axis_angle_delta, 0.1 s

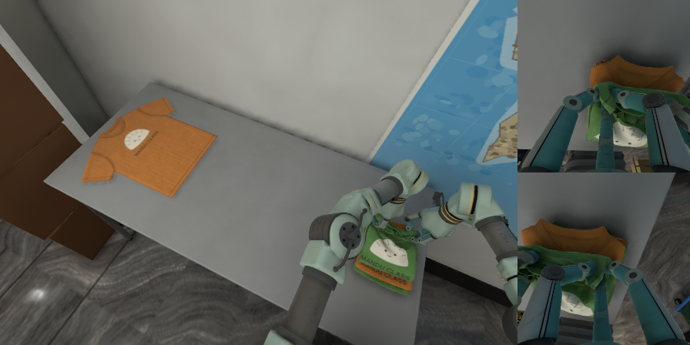R 641 -56 74, -10 8 -99, -40 -92 -3, 7, tips 0 -19 143, 7 -2 147, -7 -3 147. L 637 68 73, -8 -8 -99, 66 -75 0, 6, tips 0 19 143, 8 1 147, -5 3 147. Base. Camera 160 296 888, 49 21 -85, 43 -90 3

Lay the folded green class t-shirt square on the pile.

right position: 1.0 -0.1 -0.1; rotation: 0.10 -1.00 0.00 2.8; gripper: 2.5; thumb: 0.0 1.6 -0.8; index: -3.1 -1.2 -2.5; middle: 3.3 -1.2 -2.7
left position: 1.0 0.2 -0.1; rotation: 0.09 -1.00 0.00 2.8; gripper: 2.5; thumb: 0.0 -1.5 -0.7; index: -3.2 1.3 -2.5; middle: 3.2 1.2 -2.7
base: 0.0 0.0 0.0
